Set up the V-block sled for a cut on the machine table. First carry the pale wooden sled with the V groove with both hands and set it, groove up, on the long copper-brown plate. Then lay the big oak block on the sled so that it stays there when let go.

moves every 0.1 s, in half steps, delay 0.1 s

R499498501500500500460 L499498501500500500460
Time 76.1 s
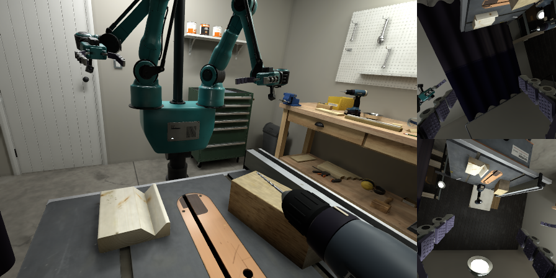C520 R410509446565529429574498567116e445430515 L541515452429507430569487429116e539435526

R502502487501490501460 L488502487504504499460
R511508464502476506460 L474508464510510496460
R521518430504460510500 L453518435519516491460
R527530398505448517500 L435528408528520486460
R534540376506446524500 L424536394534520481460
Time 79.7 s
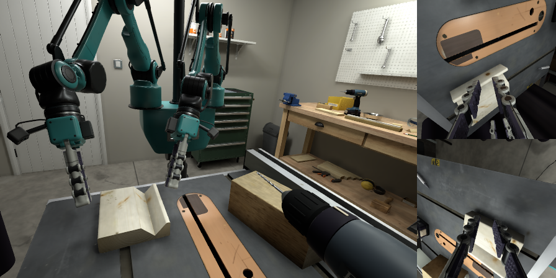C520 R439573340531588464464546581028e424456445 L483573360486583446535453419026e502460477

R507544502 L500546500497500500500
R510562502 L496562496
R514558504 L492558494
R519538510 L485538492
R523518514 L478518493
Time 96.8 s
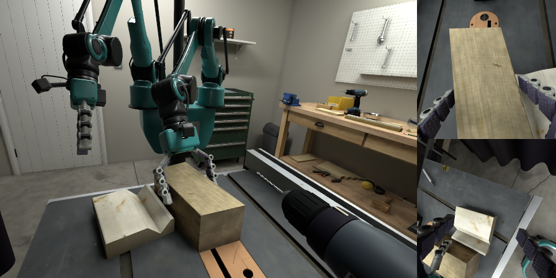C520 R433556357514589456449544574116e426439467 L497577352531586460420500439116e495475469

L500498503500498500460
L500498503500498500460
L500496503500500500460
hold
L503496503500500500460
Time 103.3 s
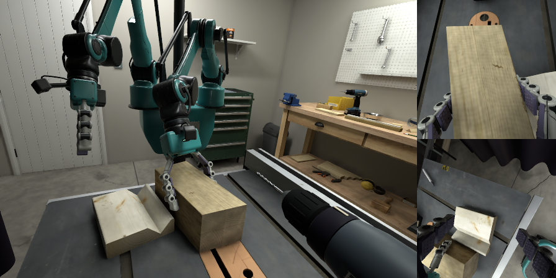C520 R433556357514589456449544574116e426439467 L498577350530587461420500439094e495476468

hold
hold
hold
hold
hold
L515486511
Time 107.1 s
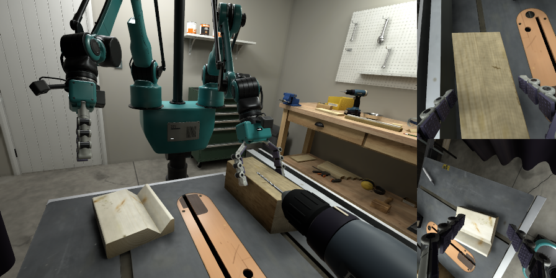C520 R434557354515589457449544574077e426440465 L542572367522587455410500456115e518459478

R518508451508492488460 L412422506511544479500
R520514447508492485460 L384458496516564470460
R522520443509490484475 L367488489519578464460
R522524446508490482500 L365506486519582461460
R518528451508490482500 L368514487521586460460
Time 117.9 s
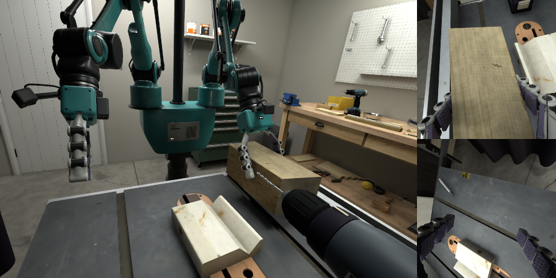C520 R448556327516588455459548578116e432452449 L543564367524584452411501455094e517455482

L500478503
hold
L500488506
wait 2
R501496504
L498488504
L488488495
L473488481
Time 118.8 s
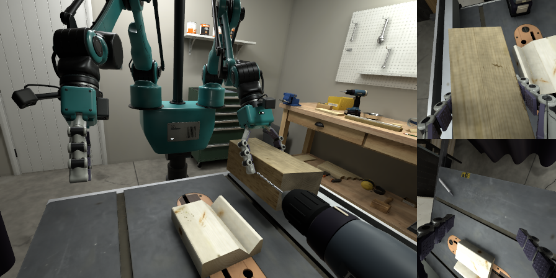C520 R449556327516588455459548578116e432452449 L543562366525584452411501455094e517453484

L451488463
L435488451
L421490442499500501500
L417490437
L416488436
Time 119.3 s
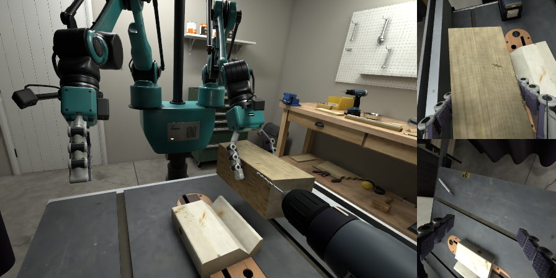C520 R449556327516588455459548578116e432452449 L533562358525584452411501455094e513458479

L416488436
L414488437497498500500
L419490439
L424494445
L436500452
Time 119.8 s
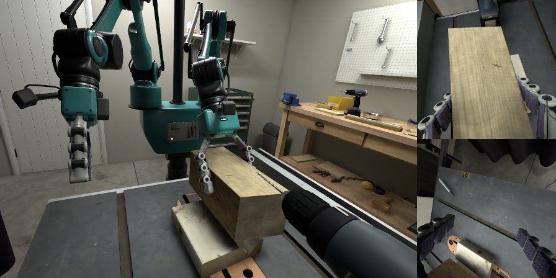C520 R449556327516588455459548578116e432452449 L515563342525584452411500454094e505469471

L451510466
L466518477
L481520490
L493516498500500500500
L498506504
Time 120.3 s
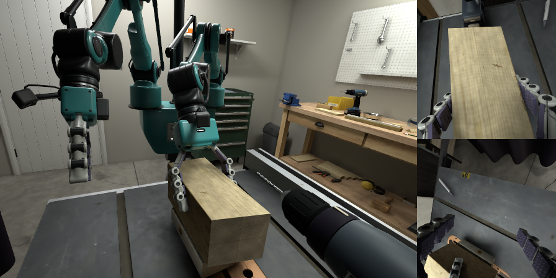C520 R449556327516588455459548578116e432452449 L505567334525584452411500454094e500480465

hold
hold
L501498504499500501521
hold
hold
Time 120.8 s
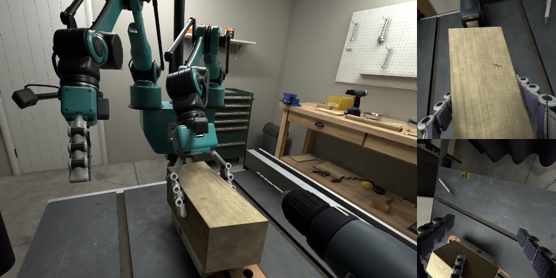C520 R449556327516588455459548578116e432452449 L505569334525584452411501454094e500482464

hold
L501498501500500500500
hold
L500492506
L497476511
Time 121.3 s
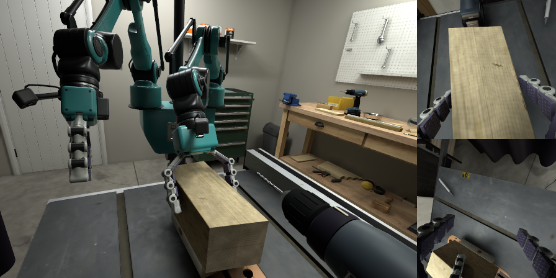C520 R449556327516588455459548578116e432452449 L505569334525584452411500454116e500482464

L493454519
L488426529
L484406539
L484396549
L487396557
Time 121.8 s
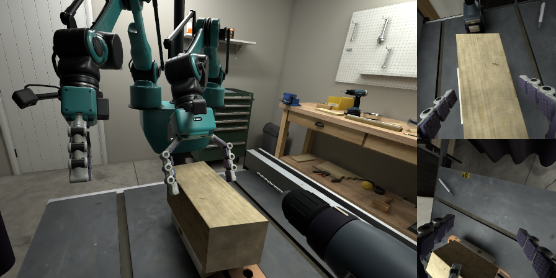C520 R449556327516588455459548578116e432452449 L503559337525584452411500454116e499473469

L493402565
L496410571
L499424565
L501440555
L501462534
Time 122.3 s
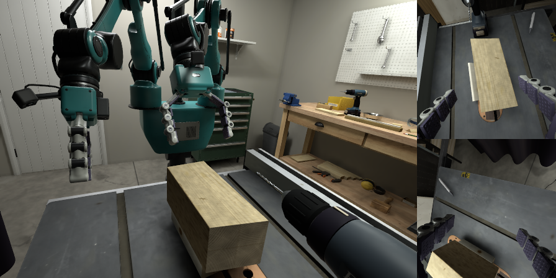C520 R449556327516588455459548578116e432452449 L501540350525584452411500454116e500455482

L500480518
hold
hold
hold
hold
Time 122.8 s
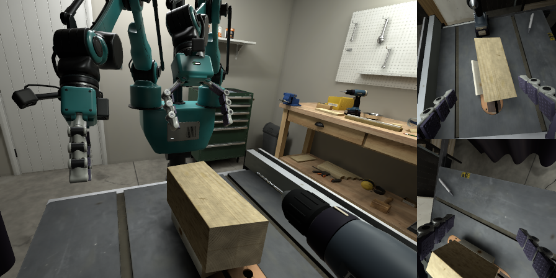C520 R449556327516588455459548578116e432452449 L500535355525584452411500454116e500451486

hold
hold
hold
hold
hold
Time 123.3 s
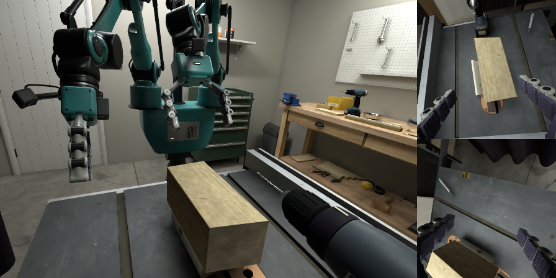C520 R449556327516588455459548578116e432452449 L500535355525584452411500454116e500451486

hold
hold
hold
hold
hold
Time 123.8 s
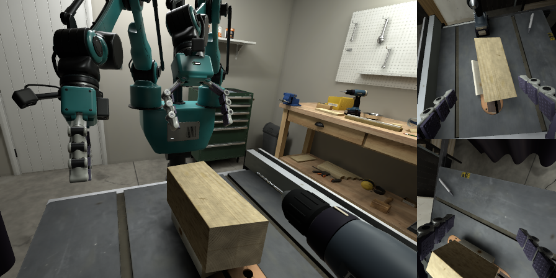C520 R449556327516588455459548578116e432452449 L500535355525584452411500454116e500451486

done
